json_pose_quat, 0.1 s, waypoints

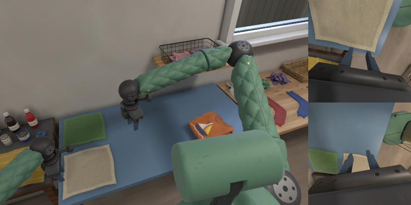R 585 60 1026, 5 0 -100, -96 -29 -5, 39. L 561 427 869, 0 -5 -100, -100 7 0, 39. Base. Camera -73 221 1714, 71 -29 -64, -39 -92 -1
{"right": {"position": [0.585, 0.060, 1.026], "rotation": [0.013, -0.803, 0.596, -0.021], "gripper": 0.039}, "left": {"position": [0.561, 0.427, 0.869], "rotation": [0.019, 0.681, -0.732, 0.019], "gripper": 0.039}, "base": [0.000, 0.000, 0.000]}

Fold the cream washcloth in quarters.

{"right": {"position": [0.566, 0.099, 0.992], "rotation": [0.014, -0.800, 0.600, -0.019]}, "left": {"position": [0.550, 0.428, 0.866], "rotation": [0.024, 0.681, -0.731, 0.024]}, "base": [0.000, 0.001, 0.000]}
